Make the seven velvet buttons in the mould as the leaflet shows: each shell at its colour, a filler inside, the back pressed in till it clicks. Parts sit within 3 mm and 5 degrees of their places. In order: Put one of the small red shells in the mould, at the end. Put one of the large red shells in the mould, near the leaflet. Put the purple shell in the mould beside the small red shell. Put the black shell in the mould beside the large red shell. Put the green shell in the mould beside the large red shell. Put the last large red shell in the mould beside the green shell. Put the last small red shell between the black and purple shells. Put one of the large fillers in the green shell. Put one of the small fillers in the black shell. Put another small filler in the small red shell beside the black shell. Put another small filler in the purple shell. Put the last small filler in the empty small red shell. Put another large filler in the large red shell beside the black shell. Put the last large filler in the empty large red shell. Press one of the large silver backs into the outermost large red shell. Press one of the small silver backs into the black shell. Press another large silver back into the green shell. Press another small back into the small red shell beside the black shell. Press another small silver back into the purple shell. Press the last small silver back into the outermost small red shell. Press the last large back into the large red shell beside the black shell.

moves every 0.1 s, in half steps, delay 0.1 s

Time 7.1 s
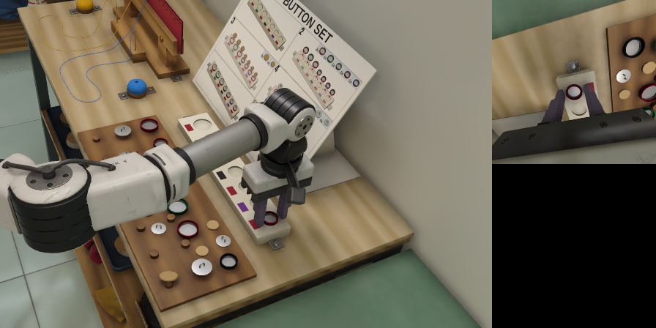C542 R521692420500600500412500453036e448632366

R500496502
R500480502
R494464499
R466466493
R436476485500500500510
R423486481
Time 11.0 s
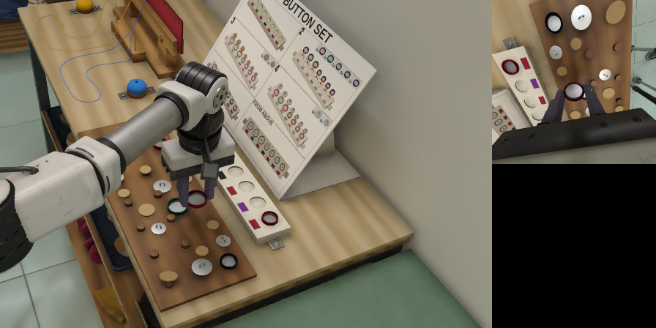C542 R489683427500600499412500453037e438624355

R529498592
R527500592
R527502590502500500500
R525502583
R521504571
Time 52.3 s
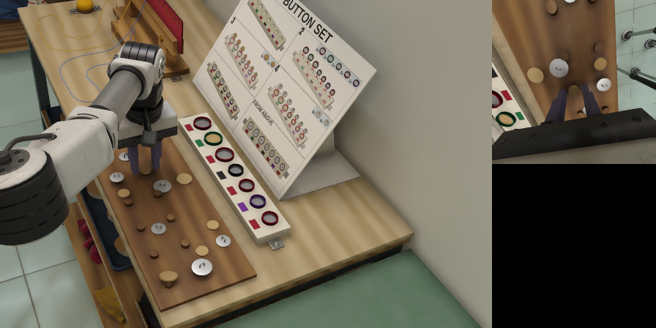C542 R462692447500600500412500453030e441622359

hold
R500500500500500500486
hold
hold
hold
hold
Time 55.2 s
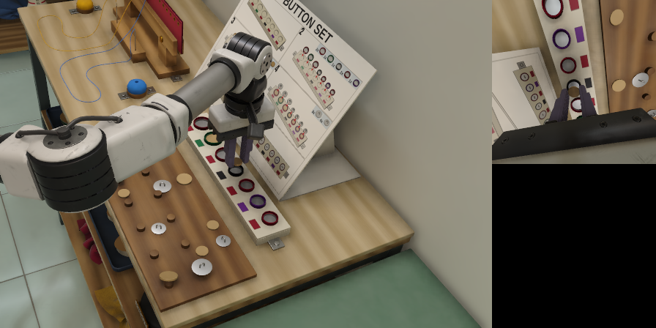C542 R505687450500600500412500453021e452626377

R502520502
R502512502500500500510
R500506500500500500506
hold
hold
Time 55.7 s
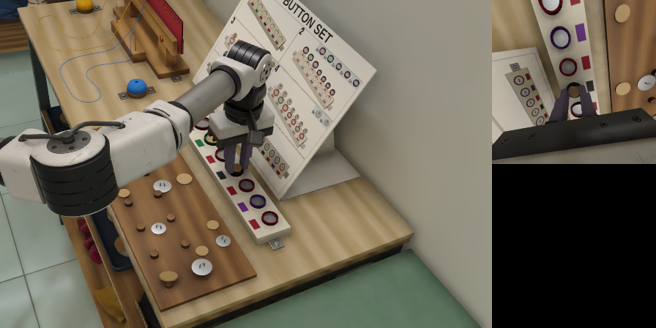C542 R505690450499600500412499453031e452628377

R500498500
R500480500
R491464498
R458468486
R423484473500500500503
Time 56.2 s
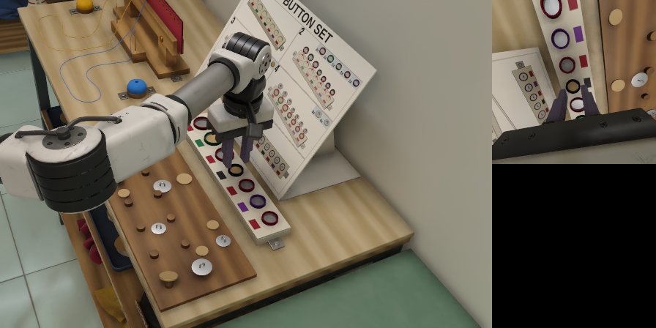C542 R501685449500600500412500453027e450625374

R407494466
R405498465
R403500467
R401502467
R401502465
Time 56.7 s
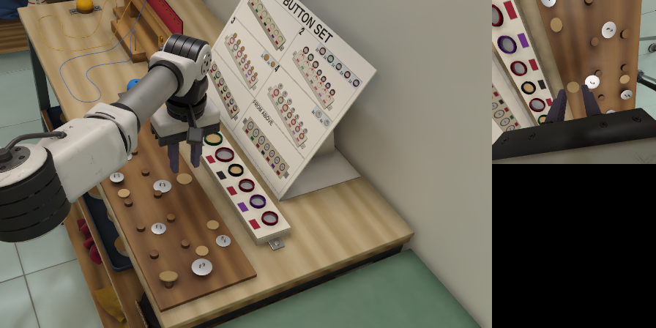C542 R475683440501600500412501453030e439620357

R405502467
R416508470
R430514476
R454518483
R476518491
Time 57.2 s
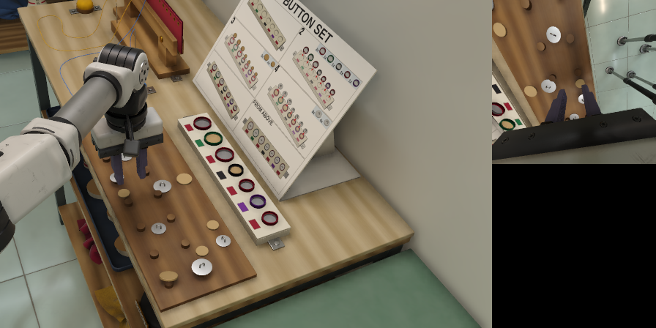C542 R455686433501600500412501453030e428620346

R491512498
hold
R500500500
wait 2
R500518500
R500534500
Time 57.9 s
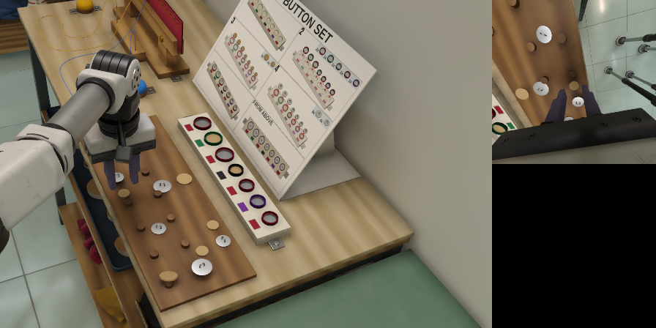C542 R454688432500600500412500453030e428621346

R500532500
R500522500
R500512500
hold
hold
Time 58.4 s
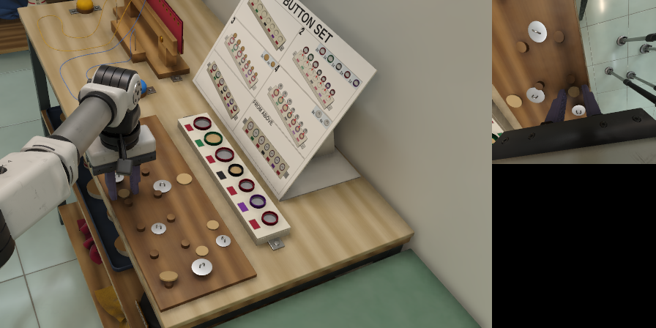C542 R454694432500600500412500453030e429623346

R500498500498500500486
hold
hold
hold
hold
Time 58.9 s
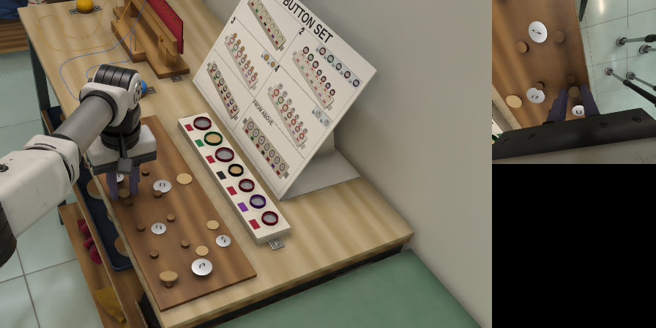C542 R454694432500600499412500453021e430623346

hold
R500498500
R500480500
R506462501
R536452505
R570452510
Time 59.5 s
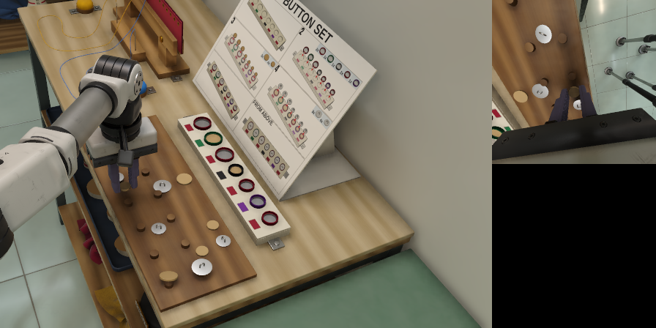C542 R457687432500600500412500453021e430620347

R595468515
R607488515
R612498516502500498500
R612500516
R612500516
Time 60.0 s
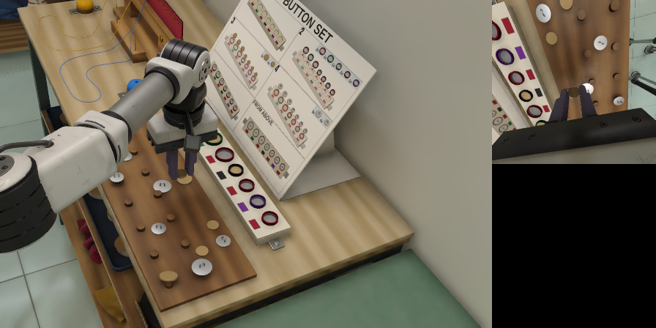C542 R486683437499600500412499453021e441622359

R609502514
R595506513
R578510510
R552514506
R529516502
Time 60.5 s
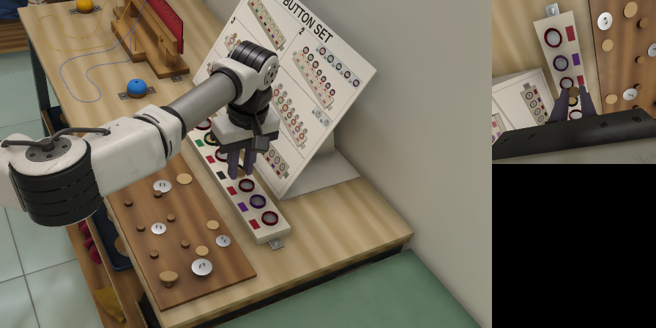C542 R508685440499600500412499453021e450626372

R513510501
R504504501
hold
hold
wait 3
R500510500
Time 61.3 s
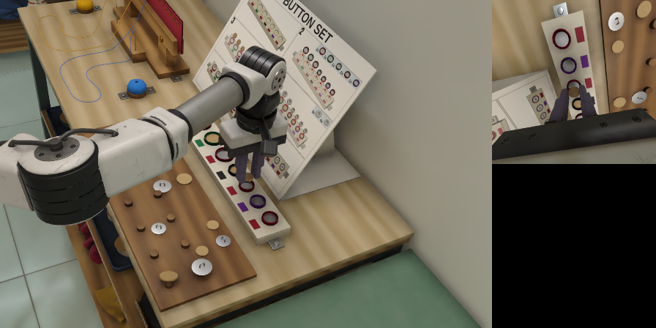C542 R510686440500600500412500453021e450627372

R500520500
R500520500
R500514500500500500510
R500506500500500500506
hold
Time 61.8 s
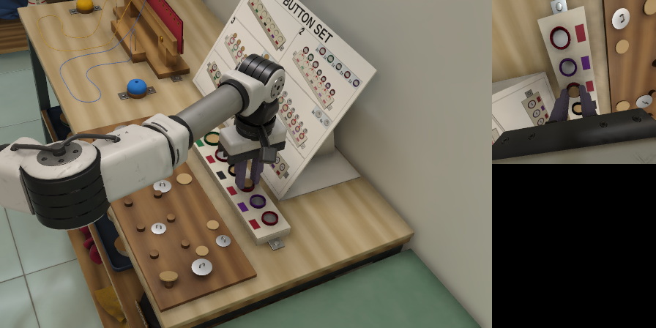C542 R510690440500600500412500453021e451629372

R500500500
hold
hold
R500496500
R500482498
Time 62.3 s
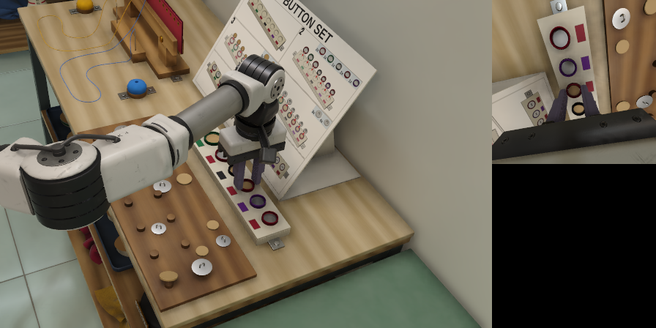C542 R510690440500600500412500453027e451629372

R496466493
R479470470
R464484444500500500503
R457494431
R457500431
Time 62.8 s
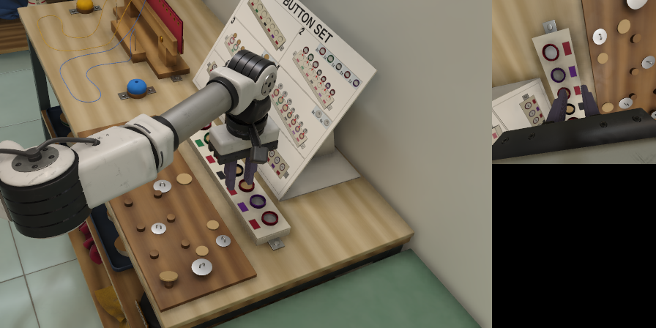C542 R504684430500600500412500453027e444625362

R460508435
R463512442
R475518460
R488520480
R494514493
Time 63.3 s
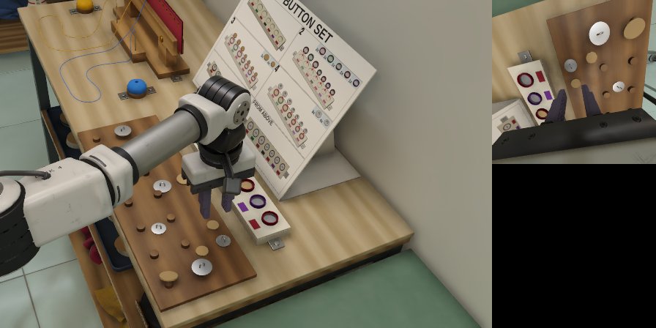C542 R496687417500600500412500453030e435626350

hold
hold
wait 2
R502516500
R500532498
R500532498
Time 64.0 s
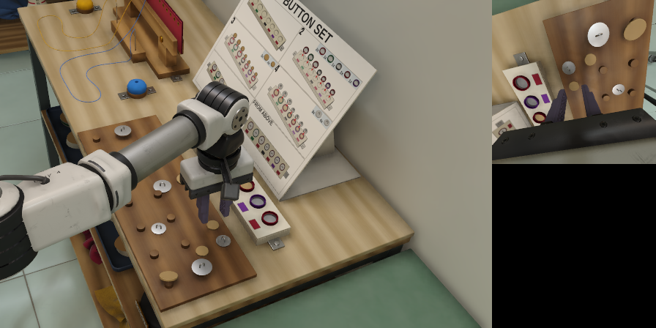C542 R496690417500600500412500453030e435628350

R500522500
R500512502
hold
hold
R500500500500500500486
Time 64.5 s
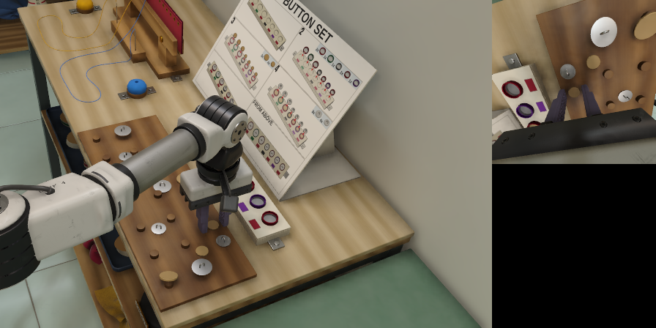C542 R496694417500600500412500453030e435629350

hold
hold
hold
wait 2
R500496500
R500480500
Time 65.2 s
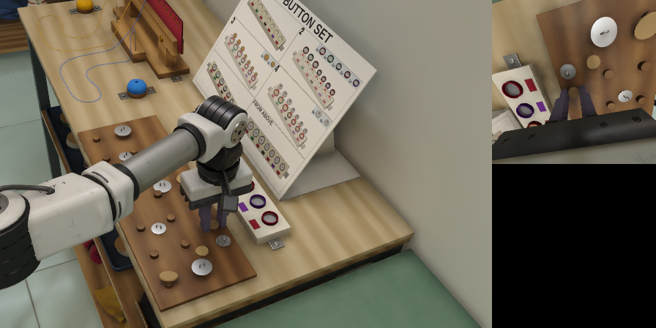C542 R496694417500600500412500453021e435629350

R502462502
R517452513
R536454525
R552470536
R560488541
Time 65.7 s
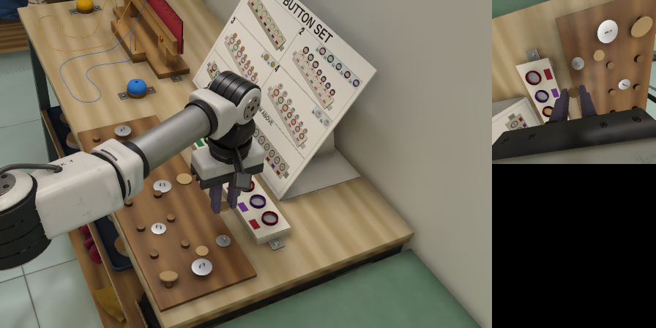C542 R503684422499600500412500453021e440625357

R560500543
R555506538
R540512526
R524514516
R511508506
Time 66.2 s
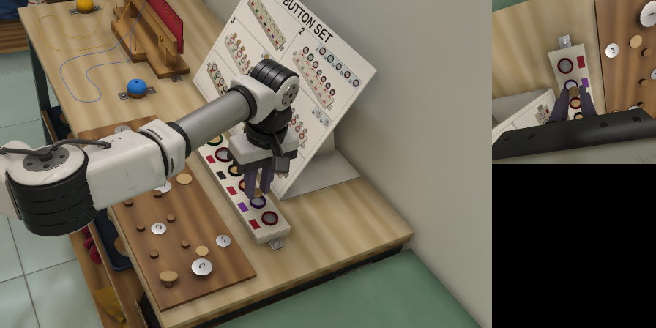C542 R515686430499600500412499453021e449628369

hold
hold
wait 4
R500510500
R500520500
R500522500
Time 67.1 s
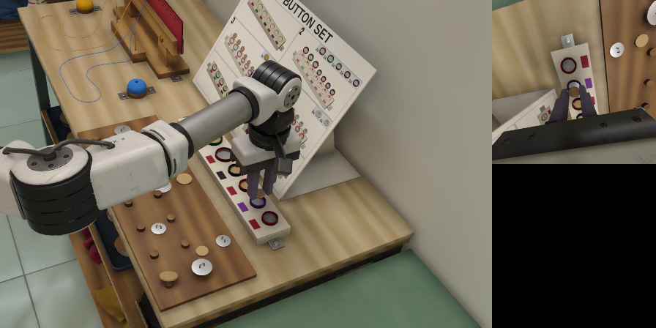C542 R515687430500600500412500453021e449629369

R500514500500500500510
R500506500500500500506
hold
hold
hold
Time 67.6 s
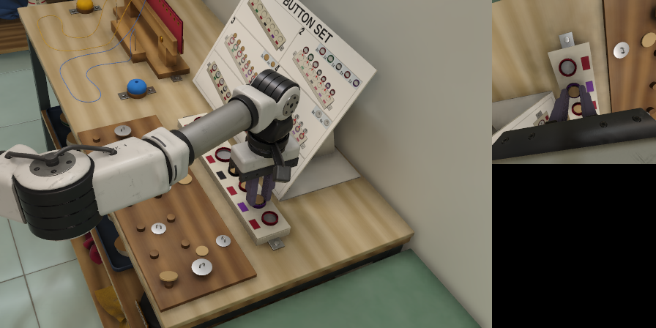C542 R515690430500600500412500453026e449630369

hold
R500496500
R500480500
R495466495
R476470472
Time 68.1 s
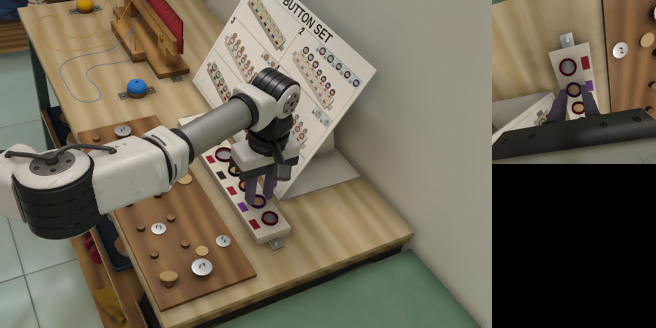C542 R515687430500600500412500453027e449628369

R456484448500500500503
R448494435
R446498436
R446502436
R446502436
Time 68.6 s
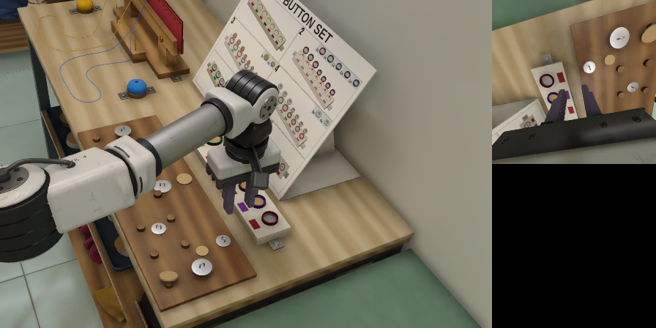C542 R503684416500600500412500453030e436625351

R451508441
R456514448
R470518465
R484518481
R494512493
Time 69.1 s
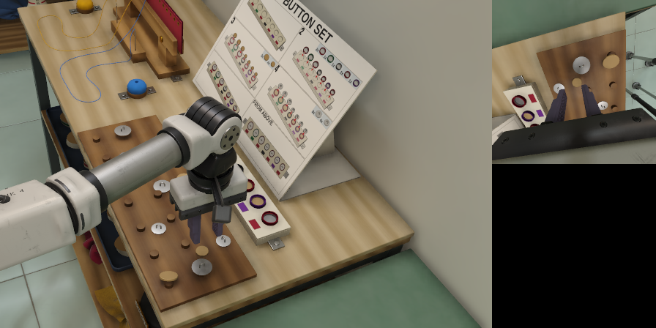C542 R492687402500600500412500453030e425626341

hold
hold
R500500500
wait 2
R500516500
R500532500
R500532500
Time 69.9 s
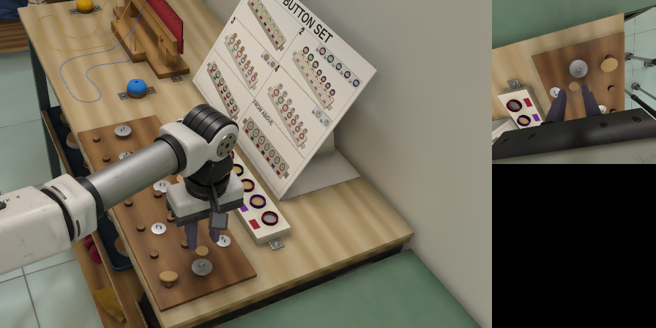C542 R492690402500600500412500453030e425628341

R500524500
hold
R500504500
hold
R500500500500500500486
hold
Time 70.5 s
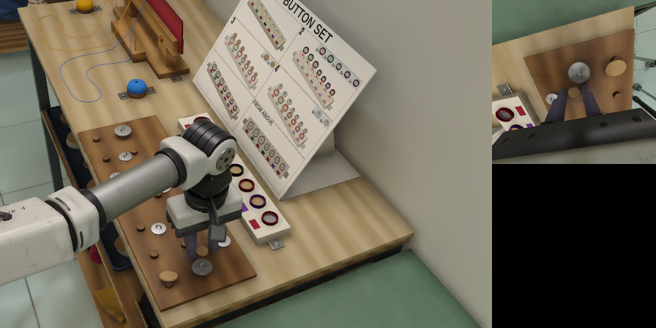C542 R492694402500600500412500453030e426630340

hold
hold
hold
hold
R500490500
R500470500
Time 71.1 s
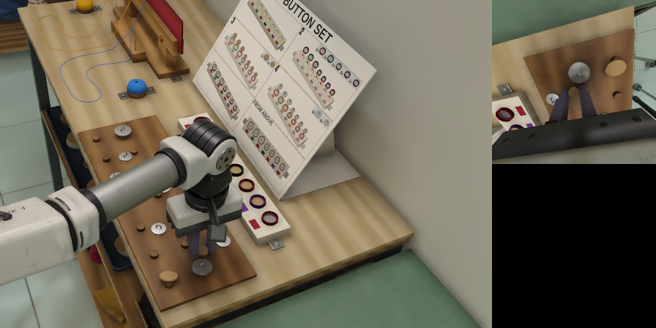C542 R492694402500600500412500453021e425629340

R512456508
R531452520
R550462533
R561478540
R566492543
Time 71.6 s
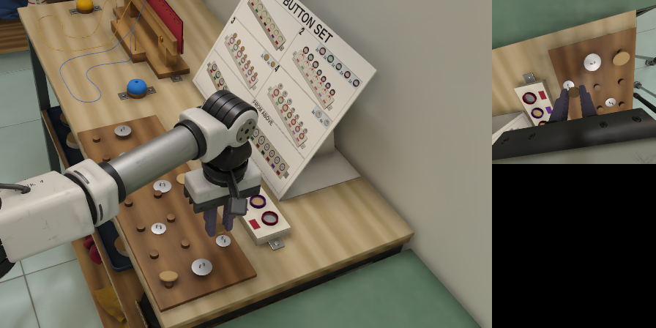C542 R501683408499600500412499453021e433625349

R569498545
R568502543
R563506540
R552510532
R533514520
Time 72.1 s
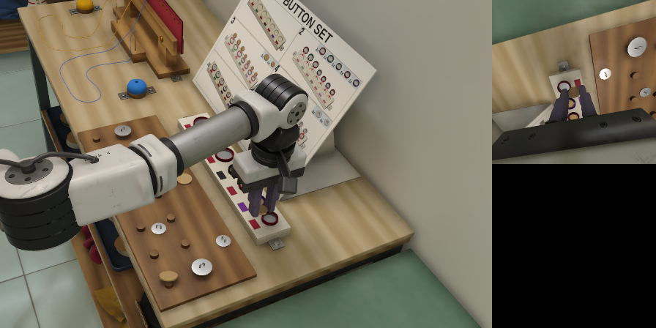C542 R518684419499600500412499453021e447628365

R516512509
R507506503
hold
hold
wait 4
R500510500
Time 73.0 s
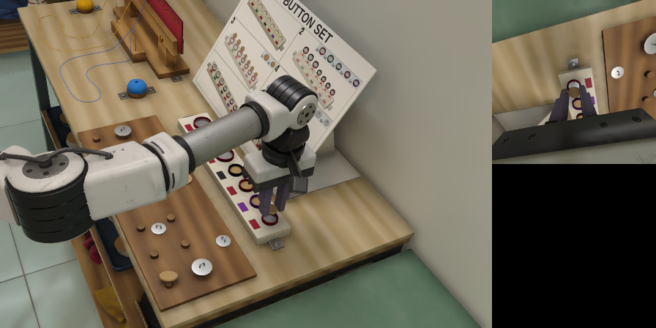C542 R521686420500600500412500453021e448629367

R500520500
R500522500
R500514500500500500510
R500506500500500500506
hold
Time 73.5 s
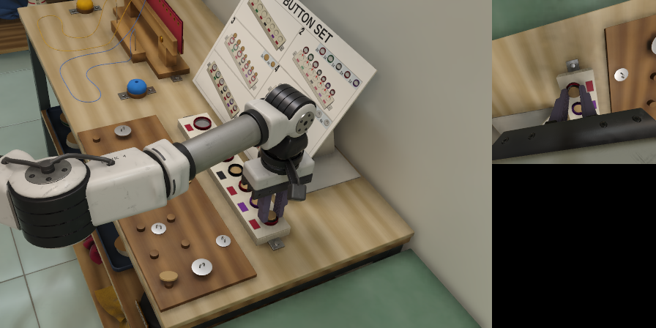C542 R521690420499600500412499453021e448631367

hold
hold
hold
R500496500
R500480498500502498500
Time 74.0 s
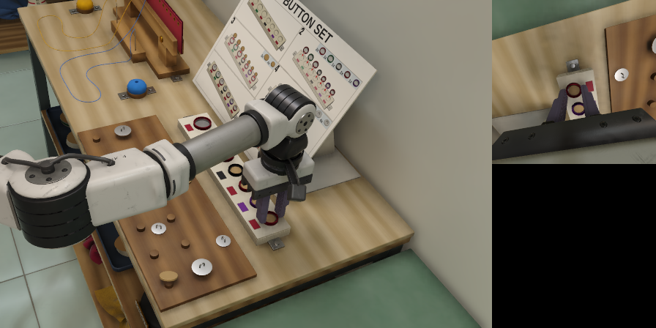C542 R521690420499600500412499453027e448631367

R493466495498502498500
R466468476490506500500
R440482455484510499511
R427494446481512498500
R423498444479512498500
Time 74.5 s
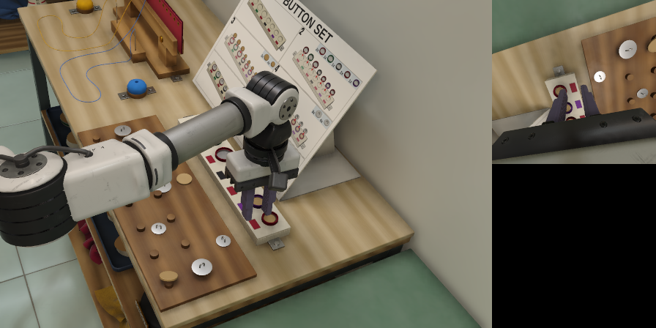C542 R510684412501599489409497460027e441623359

R421500445479512498500
R421500445479512498500
R423502443479512498500e453480461
R425502444479512496500e455496458
R430504449481512496500e458494466
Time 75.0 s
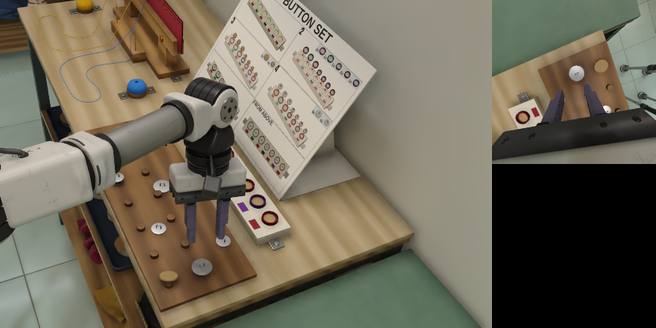C542 R489683397503595470405494471038e428617347

R440508455481510496500e465484477
R459512468483508497500
R476514483487508499500
R490510492
hold
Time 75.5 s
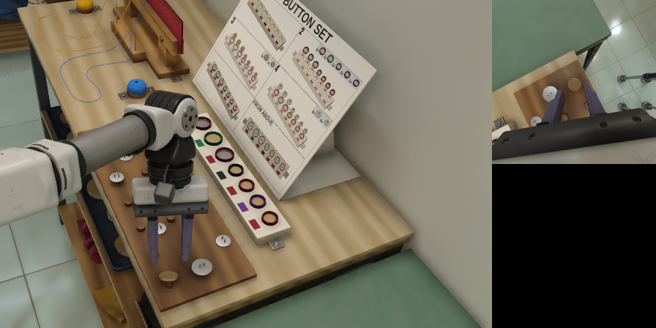C542 R479686390504591458403494478038e423614344

R500500500498500500500
hold
R500500500500500500500
hold
hold
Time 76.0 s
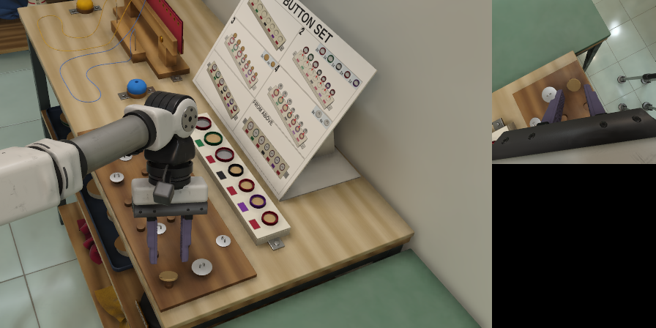C542 R479686390504590457403494479038e423614344

hold
R502518489
R502534481502502502500
R502534481
R500522490500500500500
R499510496
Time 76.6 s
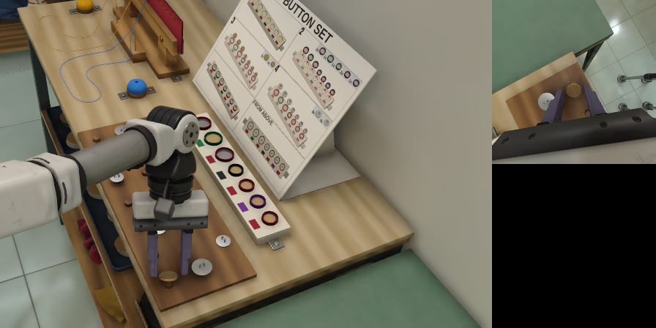C542 R479692386502591458402493479038e423617342

hold
hold
R500500500500500500486
hold
hold
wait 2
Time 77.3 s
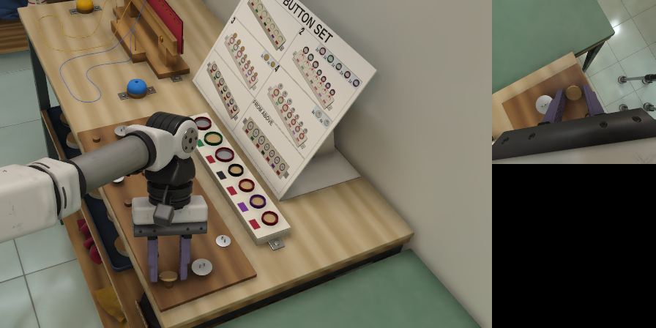C542 R479693386503591458402493479029e423617342

hold
R500496500
R500480500
R501464506502500500500
R509456535507496503500
R518458566513492503500
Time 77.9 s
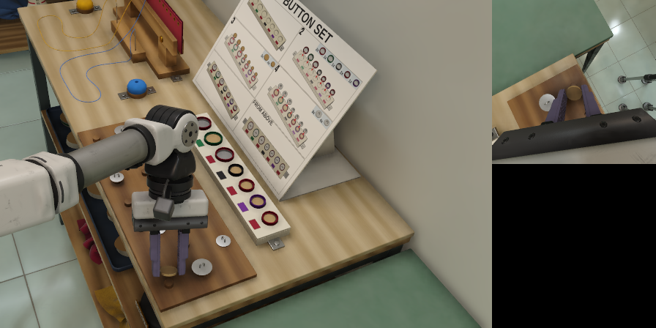C542 R479687387503591459403493479029e423615344

R525474589515492505500
R527492599515492505500
R527500601515492503500
R527502601515492501500
R527500603515490503500
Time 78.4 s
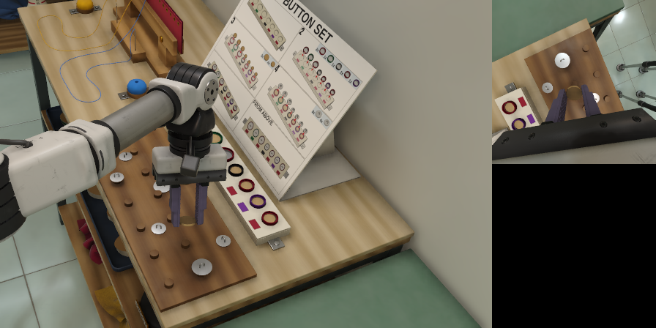C542 R486683412502596472405493470029e436617356

R527500603515490503500
R527502601515492501500
R527502601516492501500
R527500601517490503500
R529500598515490501500
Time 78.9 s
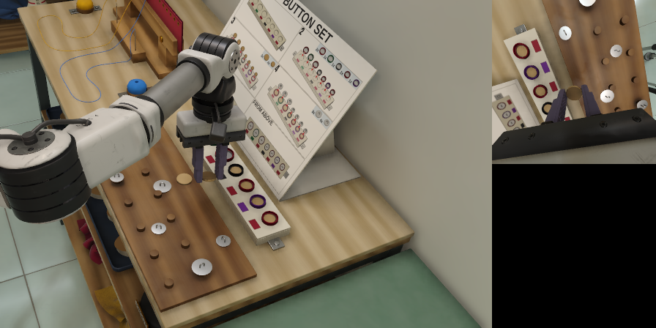C542 R494683440501599486408495462029e449623372

R525504589515492501500
R519508574515492501500
R513512551514492499500
R508514529510494500500
R504508511
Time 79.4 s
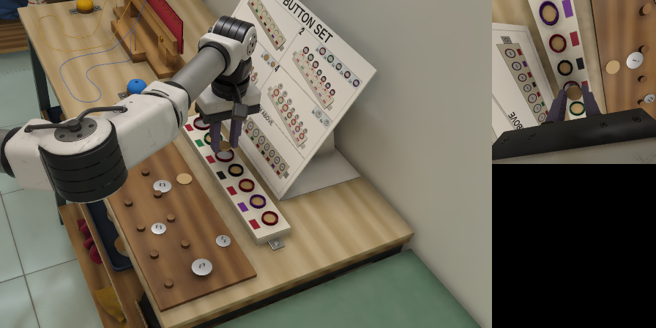C542 R499685460500600498411499454029e455628382

R501502504502500500500
hold
hold
hold
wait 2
R502512498
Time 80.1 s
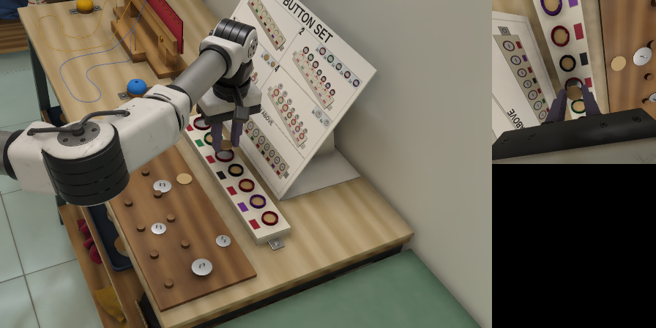C542 R499686461500600500411500454029e455628382

R501522496
R502520498
R502512500500500500510
R500506500500498500506
hold
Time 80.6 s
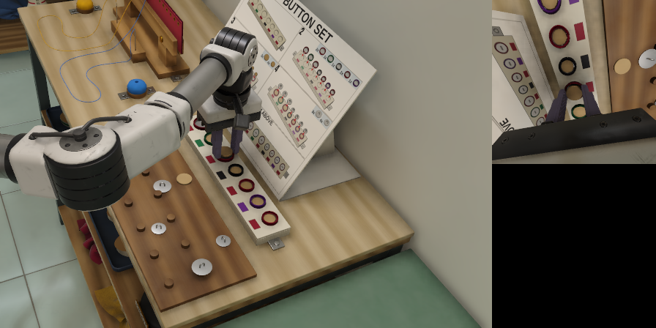C542 R499690460500600500412500453029e455630382

hold
R500498500
R500482500500502500500
R495466497500506500500
R476470483500518500500
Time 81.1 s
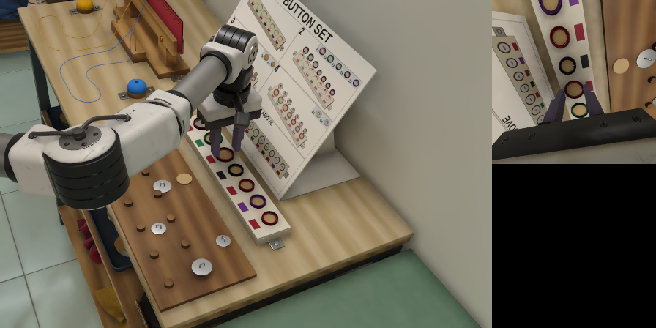C542 R499686460500600500411500455035e454628382

R456484466500530500503
R446494458500536500500
R446498456500538500500
R448506458500538502500
R451514463500536502500
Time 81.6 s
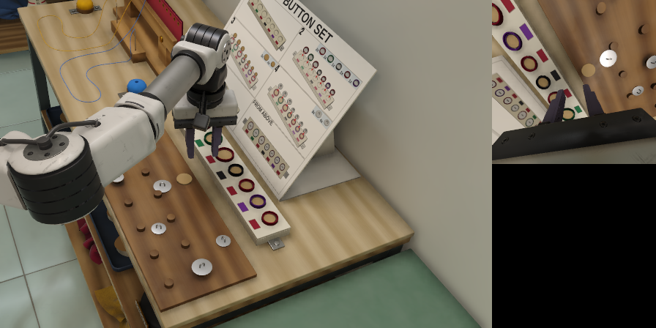C542 R486684450501600500401500486038e447624368

R466518474500530502500
R483518485500524502500
R492512493
R498504498500504500500
hold
